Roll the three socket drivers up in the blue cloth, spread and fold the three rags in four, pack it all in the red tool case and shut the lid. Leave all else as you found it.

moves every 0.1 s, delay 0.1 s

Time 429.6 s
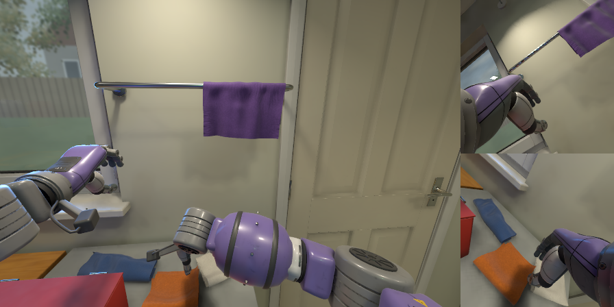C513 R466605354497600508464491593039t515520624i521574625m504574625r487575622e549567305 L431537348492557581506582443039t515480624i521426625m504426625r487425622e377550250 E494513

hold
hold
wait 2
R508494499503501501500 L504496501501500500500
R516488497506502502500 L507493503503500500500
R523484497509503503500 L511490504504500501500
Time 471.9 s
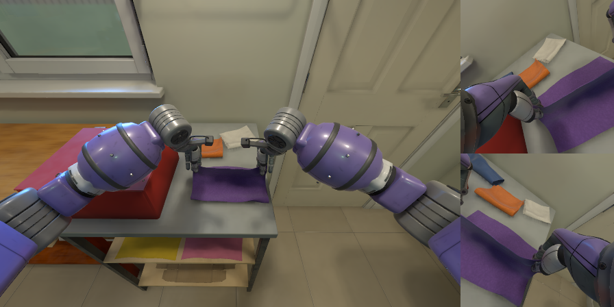C542 R523607350499598482503518598000t515541625i523551626m504550626r488547622e583568287 L470607352499598482497482402000t515458624i521447626m504452626r488453622e413571286 E500542

R500517518484500500500m501492496 L500518519484500500500
R500516516486501500500 L499516517486500500500
R501514512489501500500 L499514513489499501500
R501511509491500500500 L500511509491499501500
R501506505495500500500 L500507505
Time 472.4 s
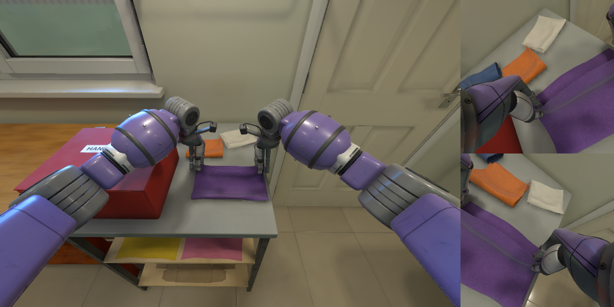C542 R523615357499590457503543590000t515541625i523551626m504550626r488547622e569566295 L470615360499590457497457410000t515458624i521447626m504452626r488453622e427567295 E500542

hold
hold
hold
hold
hold
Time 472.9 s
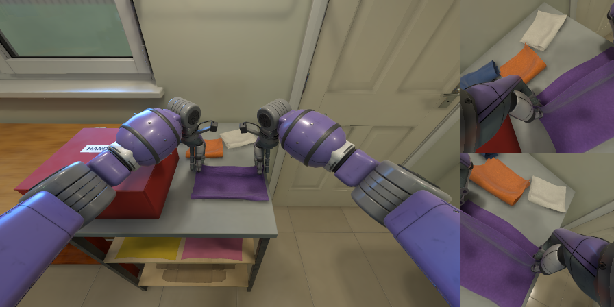C542 R523616357499589455503545589000t515541625i523551626m504550626r488547622e567565296 L470616361499589455497455411000t515458624i521447626m504452626r488453622e430566297 E500542

hold
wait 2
R501504505498500500500 L500503505498500500500
R501507510497500500500 L500507509496500500500
R501508512496500500500 L501508512496500500500
R501507510497500500500 L501508510497500500500
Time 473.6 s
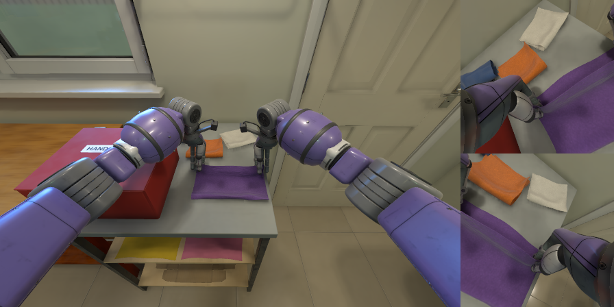C542 R523617360499588452503548588000t515541625i523551626m504550626r488547622e564564297 L470617363499588452497452412000t515458624i521447626m504452626r488453622e433565298 E500542

R500504506 L500504506
hold
R500500500 L500500500
hold
hold
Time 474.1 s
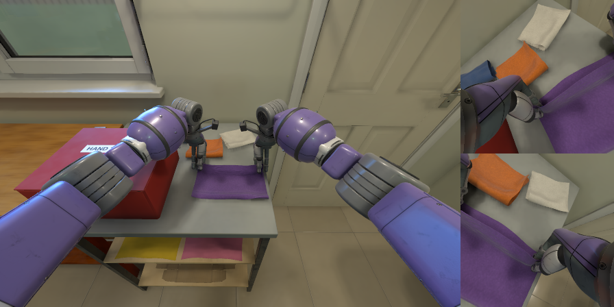C542 R523619362499587450503550587000t515541625i523551626m504550626r488547622e560563299 L470619365499587450497450413000t515458624i521447626m504452626r488453622e438563300 E500542

Ri497487494 Lt502481492
Rt502516494i497490496m500494497r500501500 Lt501485494i499512495m500504497r500499500
Rt501504497i498502499m500502498r500507500 Lt501498498i500502498m500495499r500492500
Rt501501499i498501499m500502499r500506500 L500500501t500501500i499501499r500494500
R501500501t501494500i499506499m501508499r500509500 Lt500508501i499494500m500490500r500493500
R501500501501500500500t500496500i499502499m500504499r500504500 Lt500505501i499498499m500494500
R500499501t500490500i499507499m500509500r500508500 L500500500501500500500t500509500i500492499m500491500r500492500
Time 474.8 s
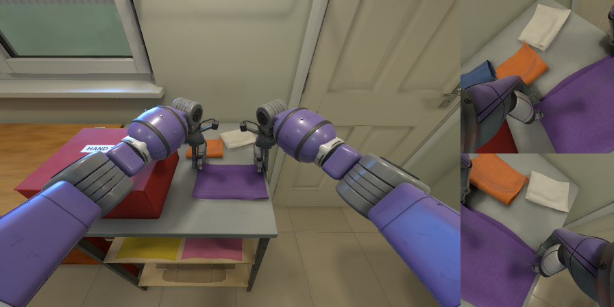C542 R523619362499587450503550587000t515541624i521555626m504553625r488553622e560563299 L470619365499587450497450413000t515460624i521445626m504446625r488446621e439563300 E500542

R499500501501500500500t500489500i500510500m500510500r500508500 L500500501502500500500t500511500i500490500m500490500r500492500
R499499502502500500500t500486500i500513500m500513500r500513500 L500500502503500500500t500513500i500487500m500488500r500487500
R500499502504500500500t500491500m500509500 L500499503504500500500t500509500
R501499503506500500500r500507500 L500498503505500500500r500493500
R500498504507500500500 L500497504507500500500
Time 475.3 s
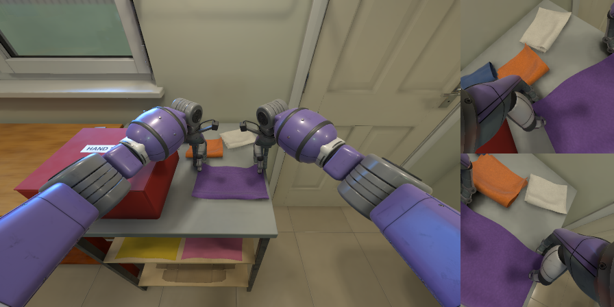C542 R523619363499589454503546589029t515525624i521569625m504569625r488568622e561564298 L470619366499589454497454411030t515476625i521431625m504431625r488432621e437564299 E500542

R500494507509500500500 L500494506509500500500
R500490509511500500500e512498498 L499491508511500500500e485500496
R499486509512500500500 L499487507512500499500
R500484506512500499500t500497500i500503500m500503500r500503500 L499483505512500499500
R499481500512501499500 L499480499512500499500
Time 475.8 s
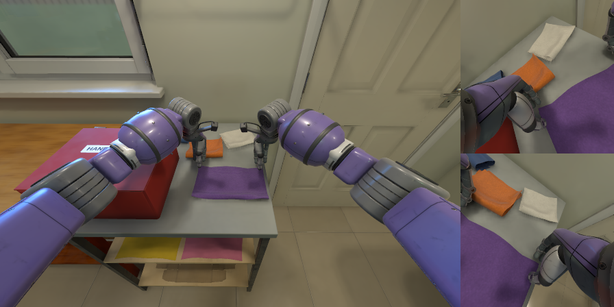C542 R523615367499595469503531595032t515523624i521570625m504570625r488571622e566564297 L470615370499595470497470405032t515477625i521430625m504430625r487430621e430565297 E500542

R498479494512503500500t500497500m500503500r500503500 L498477492513500500500
R496478489511506500500t500493500i500507500m500507500r500507500 L498474485513500500500
R494478486510508499500t500497500i500503500m500503500r500503500 L498473481512500499500
R493480486509508499500t500493500i500507500m500507500r500507500 L498475481510500499500
R495484488507507499500t500492500i500507500m500507500r500507500 L498480483508500500500
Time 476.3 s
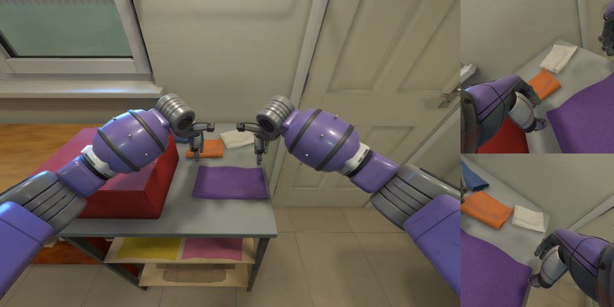C542 R522605365499599490511510599045t515517624i521577625m504577625r488577622e574565294 L469603366500600492497492400032t515477625i521430625m504430625r487429621e417567291 E500542

R498491493r500507500 L499489490504500500500
hold
R500500501500500500500
L501500501500501500500
hold
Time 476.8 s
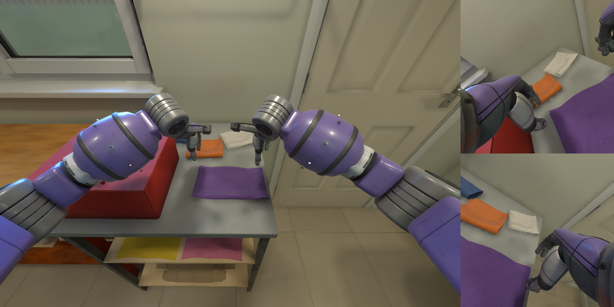C542 R520600362499600497517503598059t514510624i521584625m504584625r488585622e575565293 L468598362500600500497500400032t515477625i521430625m504430625r487429621e412567288 E500542

L500500500
Rt501498500i500502500m500502500r500502500 L500500498
R498501499500502500500 L499500492503500500500
R496501498500504500500 L498500485508499500500r500499500
R493502496501505500500t500496500i500504500m500504500r500503500 L497501479511499500500
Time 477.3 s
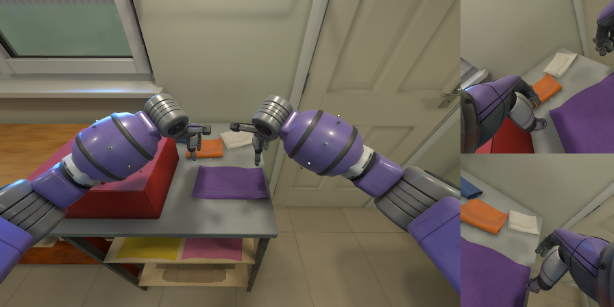C542 R520600362499600497518503598062t515508624i521585625m504585625r488586622e575565293 L468598360500600502497502400032t515477625i521430625m504430625r487429621e411568287 E500542

R492502496501506500500t500498500i500502500m500502500r500502500 L497501475512500500500i500499500m500499500
R492503496501507499500t500495500i500505500m500505500r500505500 L498501472513500500500e479508477
R491504496501508499500t500498500i500502500m500502500r500502500 L498501469514499499500e479508476
R490505495501508500500t500495500i500505500m500505500r500505500e489502504 L498501467515499499500e481510474
R490505495501508500500t500498500i500502500m500502500r500501500e489502503 L498502467515500500500t500501500e484511473
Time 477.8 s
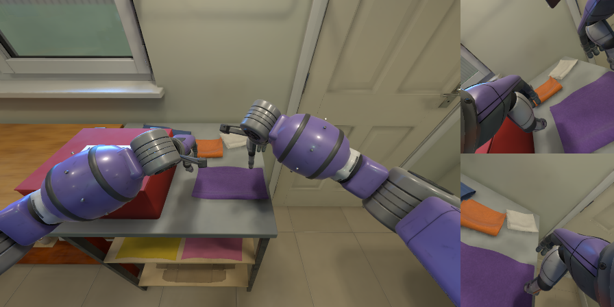C542 R516601360500600499529501596071t515504624i521590625m504590625r488591622e571567294 L467598348500597525498525403033t515477625i521429625m504429625r487429621e401573276 E500542

R490504496501509499500t500496500i500504500m500504500r500504500e487502503 L499501467515500500500e486510473
R490506496501509499500 L500502467514500500500e489511474
R489506496501509500500 L500503468514499500500e491511474
R488506496500509500500 L500504468514499500500e493511474
R487508495500509500500 L500506466514499500500e494512472
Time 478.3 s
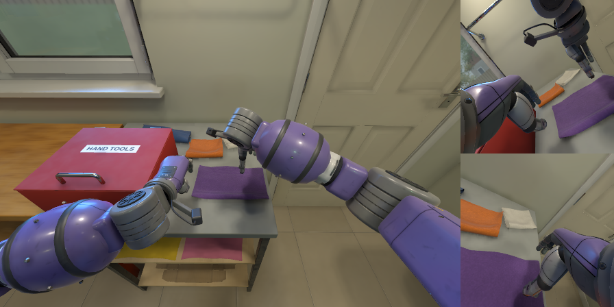C542 R511604358500600500544500590080t515499624i521594625m504594625r487595622e564568295 L467598332501587549499549413034t515478625i521429625m504429625r487429621e394578262 E500542

R486509495500509499500 L500509465513499500500e495513471
R486508495501510499500 L500510465513499500500e496512471
R486509495501510500500 L500512466514499500500e498511471
R487511495500509500500 L500514467514500500500e499510472
R488511496500509500500 L500514468513500500500e500508474
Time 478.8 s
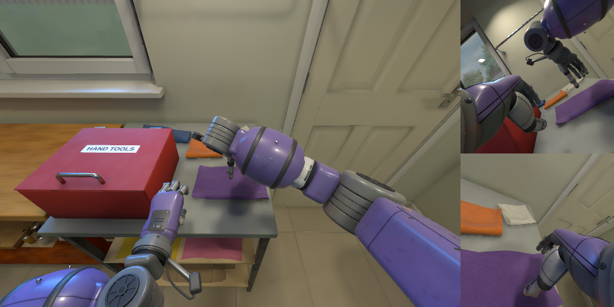C542 R504609355500600501559499581080t515499624i521594625m504594625r487595622e554571296 L467602314500572569500569428034t515478625i521429625m504429625r487429621e392584247 E500542

R490512497500507500500 L500514471512500500500e502507479
R491511497500506500500 L500515474512499500500
R493513498500505500500 L501518476511500501500
R495514499500504500500 L501520478511500501500
R496515499500503500500 L502522480510500500500
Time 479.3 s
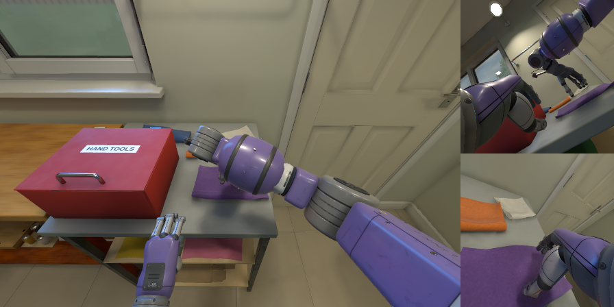C542 R499615353501600501569499573080t515499624i521594625m504594625r487595622e545573295 L467609300500555583500583445034t515478625i521429625m504429625r487429621e393588236 E500542

R497515499500502500500 L503524482510500500500
R497514499 L503522485508500500500
R498511500500501500500 L502518490506500500500
R499506500 L501511494503500500500
hold
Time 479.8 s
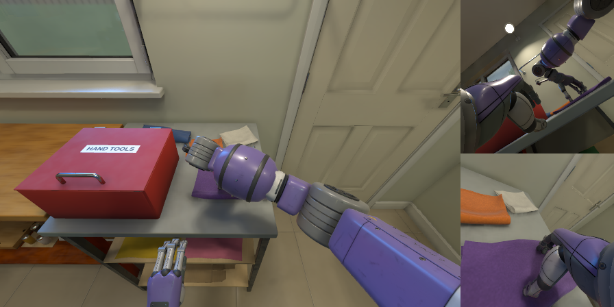C542 R497622353501600500571499570080t515499624i521594625m504594625r487595622e542576294 L468620291500541591500591459034t515478625i521429625m504429625r487429621e398594231 E500542

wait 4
L500500501
hold
Rm501500501 L500500501
hold
Rm501499501
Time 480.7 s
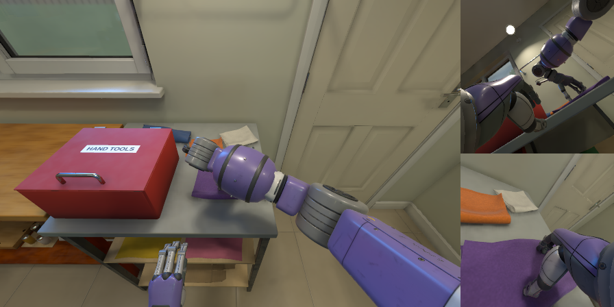C542 R497622353501600500572499570080t515499624i521594625m504595626r487595622e542576294 L468621291500541591500591459034t515478625i521429625m504429625r487429621e399594231 E500542

R500501500
R500501499500497500500
R499501497500493500500
R499501496500490500500
R498501496500489501500
R498501495500487501500m500500499
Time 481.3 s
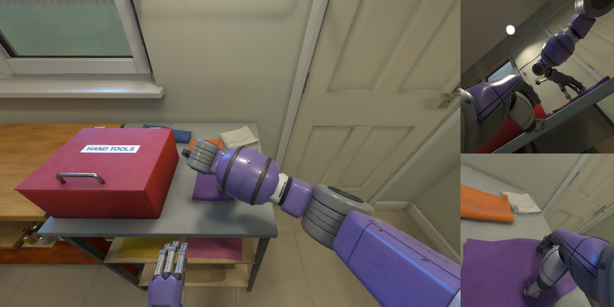C542 R497622352501600501564499577080t515499624i521594625m504594626r487595622e544577293 L468621291500541591500591459034t515478625i521429625m504429625r487429621e399594231 E500542

R498501495500486500500e516499500
R499501495500486500500
R499501495500486500500t499500500
R499501494500485500500
R500501494500485500500
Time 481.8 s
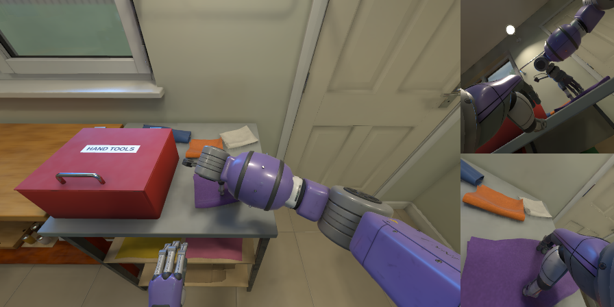C542 R496622349501600501544499590080t516499624i521594625m504594625r487595622e552577293 L468621291500541591500591459034t515478625i521429625m504429625r487429621e399594231 E500542

R500501494500485500500
R500501495500486500500
R500501495500486500500t498500500
R500501495500487500500
R500501495500488500500
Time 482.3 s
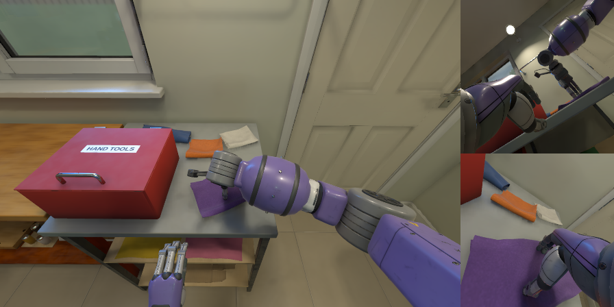C542 R496622347500600501519499598080t515500624i521594625m504594625r487595622e560577291 L468621291500541591500591459034t515478625i521429625m504429625r487429621e399594231 E500542

R500501495500487500500e514496499
R500501495500487500500t499499500e514495499
R501501496500487500500
R500501496500488500500
R500501495500487500500
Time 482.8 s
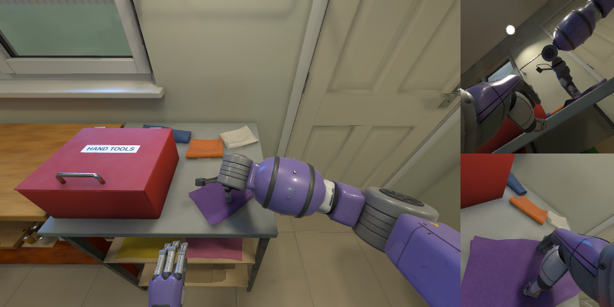C542 R496622344500600501496499600080t514499624i521594625m504594625r487595622e567575291 L468621291500541591500591459034t515478625i521429625m504429625r487429621e399594231 E500542

R500501495500487501500
R501501496500487501500m499500501
R500501495500487500500t500499500
R500501495500487500500
R500501495500486500500
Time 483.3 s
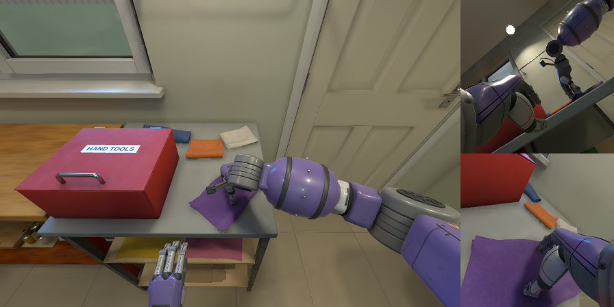C542 R496622342500600501473499596080t514499625i521594625m503595626r488595622e573574289 L468621291500541591500591459034t515478625i521429625m504429625r487429621e399594231 E500542

R500501494500485500500m501499500
R500501494500485500500e512492499
R501501494500484500500e512491499
R502501494500484500500e511492499
R501501494499484501500t501500500e510493499
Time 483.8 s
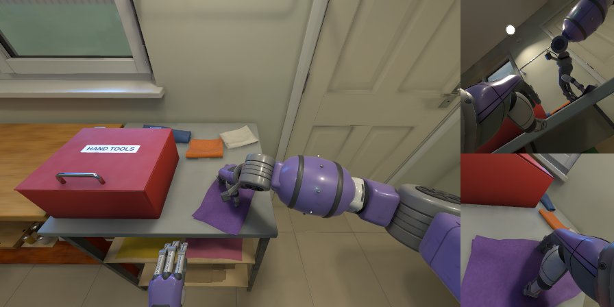C542 R496622339500600501448499585080t515499625i521594625m504594625r488595622e579570289 L468621291500541591500591459034t515478625i521429625m504429625r487429621e399594231 E500542

R501501494499486501500e508493499
R501501495500487500500
R501501496500489500500
R501501497500492500500t499499499
hold
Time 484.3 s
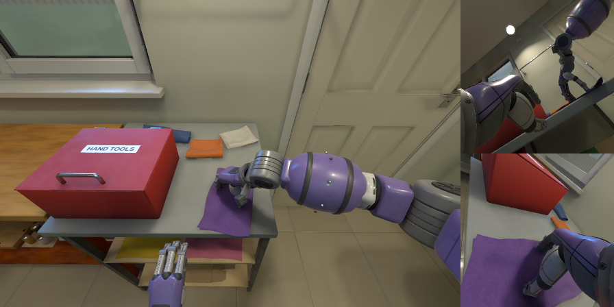C542 R497622336499600501430499571079t516500625i521594625m504594625r488595622e583567288 L468621291500541591500591459034t515478625i521429625m504429625r487429621e399594231 E500542

R500501500500498500500
R500501500m501500500
hold
R500501499
R500501496500498500500t499500501
R499501492500496500500
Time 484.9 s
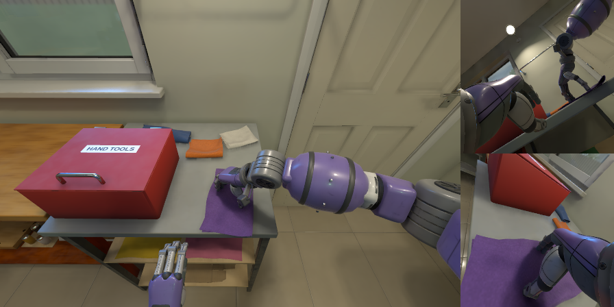C542 R497622336499600501428498569080t515499624i521594625m504594625r488595622e583566288 L468621291500541591500591459034t515478625i521429625m504429625r487429621e399594231 E500542

R499501489499495500500
R499501488499495500500t501500500
R500501490500495500500m499500500
R500501491500496500500t502500500
R500501494
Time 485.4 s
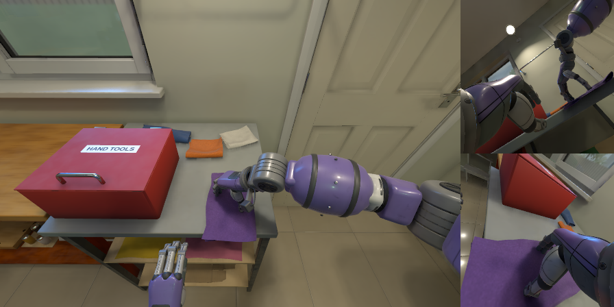C542 R496622331499600501422499563080t514500624i521594625m504594625r488595622e585566287 L468621291500541591500591459034t515478625i521429625m504429625r487429621e399594231 E500542

R500501498500499500500
Rt502500500
hold
R500500500t501502500i500498500m500498500r500498500
R500493499500501501500t501506501i500495501r500493500
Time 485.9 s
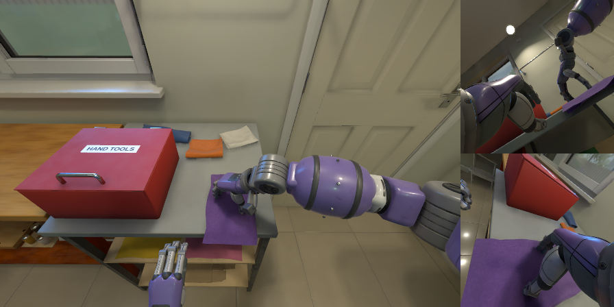C542 R496622329499600501421499561080t515500624i521594625m504594625r488595622e585566287 L468621291500541591500591459034t515478625i521429625m504429625r487429621e399594231 E500542

R501485499500503501500t501514501i500491501m500495500
R502479499501504501500t501520500i500488501m500494500r500494500
R504479498502504501500t500513500i500492500
R505483497502505503500t499494499i500502499r500499500
R506487495502507504500t499494499i500503499r500499500
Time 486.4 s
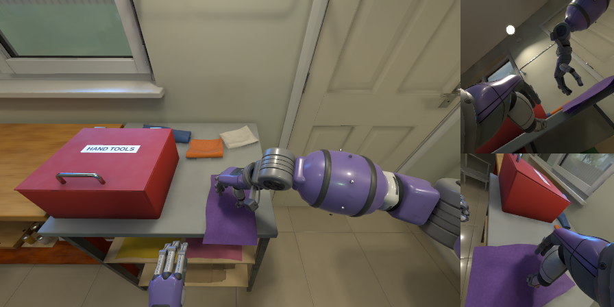C542 R497614328497600503424496565052t516518625i521582626m504588625r488587622e588564286 L468621291500541591500591459034t515478625i521429625m504429625r487429621e399594231 E500542

R508490492504509506500t499495499m500499500
R508491490505509507500t500499500i500498500m500497500r500498500e516504484 L501500500r500499500
R510492489506510508500t500502500m500499500r500497500e518506481 L502500500500501500500
R511492487507511509500t501507500i500495500m500498500r500496500 L502501501
R512493485509512510500t500501500i500497500m500496500 L502501501500501499500
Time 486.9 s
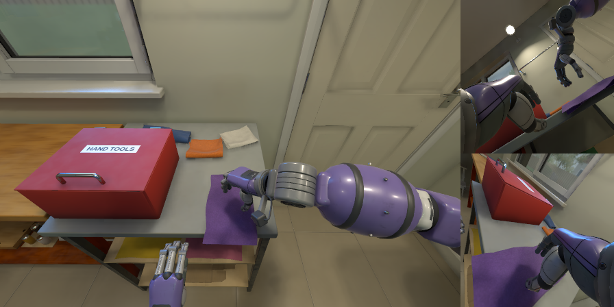C542 R501609324486598512437482576058t515512624i521584625m504586625r488584622e595566279 L469621291500541591500591459034t515478625i521429625m504429625r487428621e399594231 E500542

R512494484510512511500t500504500i500497500m500497500r500497500 Lm500499500
R511496484510512510500t500498500 L502501500
R510497484510511509500t500499500r500498500 L502501501500501500500
R509498485510510508500t500505500i500497500m500498500 L503501501
R508499484511509508500t500501500i500499500r500498500 L503501501501501500500t500501500i500499500
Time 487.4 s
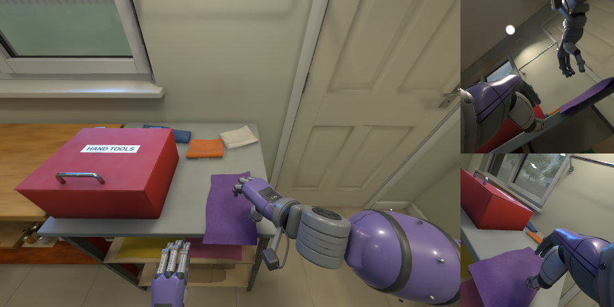C542 R507605317474591533460458581052t515514624i521580625m504583625r488581622e602574263 L470621292502541591500591459035t515478625i521429625m504428625r487428621e399595231 E500542

R506501484511508507500t500502500i500498500r500499500 L503501500501501499500
R505502483510507506500t500498500m500497500r500499500 L503501501500502499500r500499500
R505504482510506505500t500499500e501511473 L503502501
R505505480511506505500r500499500e501510472 L503502501500501499500t500501500i500499500m500499500r500499500
R505506479511506505500m500499500e500510472 L504502501500502499500
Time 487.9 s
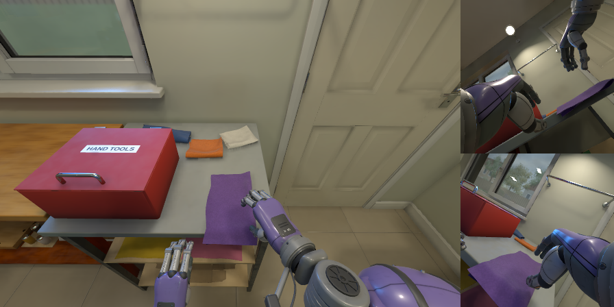C542 R510606308470579553476440576048t515516624i521578625m504579625r488579622e604581248 L471622292505540592500592460036t515479624i521428625m504428625r487427622e400595232 E500542

R504507478511506505500t500501500 L505501501t500501500i500499500m500499500r500499500
R503508479511505504500m500499500 L505501502501502499500
R503508480512505504500 L506502502501503499500t500502500i500499500m500499500r500499500
R503509483512504504500 L506502502500503499500
R502510486511504503500r500499500 L506502502500502499500i500499500m500499500r500499500e502501506
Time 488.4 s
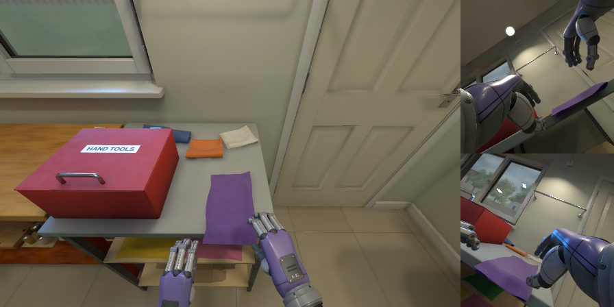C542 R512609298469564571489424564046t515516624i521578625m504578625r488579622e603587234 L474623293509539592500592461039t514480624i521426625m504426625r487426622e401596233 E500542

R501510489510504502500 L506502502501503499500m500499500
R501511493510504502500 L507503502501503499500t501501500i500498500m500498500r500498500
R500515496510504502500 L508503502500503498500
R500519498510504501500 L510503502500504498500t500502500i500498500m500498500r500498500
R499523500509504501500 L511504502501505498500t500502500
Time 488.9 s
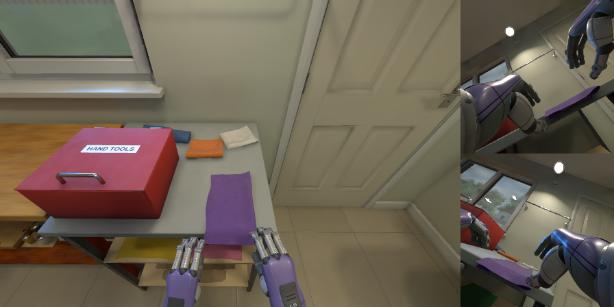C542 R512615294472548583497413549046t515516624i521578625m504578625r488578622e598592228 L478624294515538591501592461042t515482624i521424625m504424625r487424622e403597235 E500542

R499525500509504501500 L511504502501505498500t500502500i500499500m500499500r500499500
R499522500507503500500 L509503503500504499500r500499500
R500516500505502500500 L506502504500503499500
R500509505 L503501508
R500503510 L501500512
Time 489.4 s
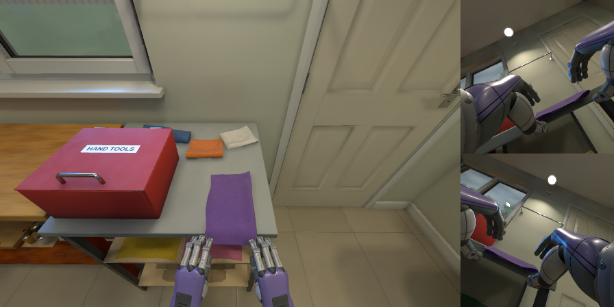C542 R512625294477536590500407537046t515516624i521578625m504578625r488578622e590598227 L483625296522537590500593462045t515483624i521423625m504423625r487422621e405598237 E500542

R500500517e499501511 L500500516
R500499520e499501513 L500500518
R500500518 L500500517
R500500513t500501500i500498500m500498500r500499500 L500500513t500499500r500501500
R500498507t500505500 L499499506i500501500m500501500
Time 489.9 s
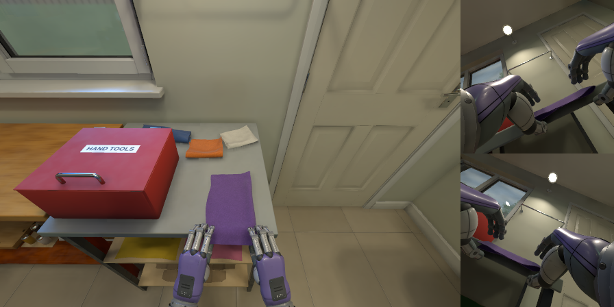C542 R512625303477537590500407538046t515516624i521578625m504578625r488578622e589599232 L483625304522537590500593462046t515483624i521423625m504423625r487422621e406598241 E500542

R500497502t500502500m500498500r500498500 L499497502t500497500i500502500m500503500r500503500
R500496500t500502500i500498500r500497500 L500496499t500497500i500501500m500501500r500503500
R500495499t500507499i500495500m500497500r500495500 L500495499t500491499i500504500m500502500r500506500
R500494499t500503500m500496500 L500495499t500496500i500504500m500504500r500503500
R500496499t500505499m500498499r500495500 L500495499t500495500i500503500m500503500r500504500
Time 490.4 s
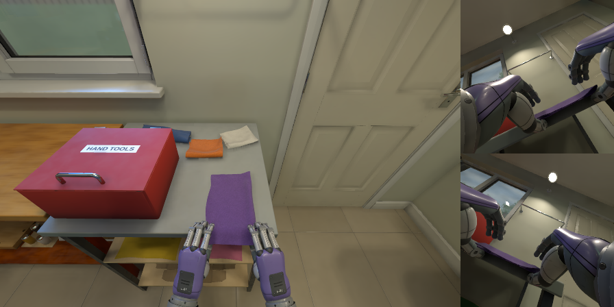C542 R512623304477537590500407538036t515522624i521573625m504574625r488573622e590598232 L483623305522537590500593462037t515477624i521426625m504425625r487427622e405597241 E500542

R500497499t500499500m500498500r500499500 Lt500501500r501500500
Li500501500m500501500r500499500
R500500500 Lr500499500
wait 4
L501500500
hold
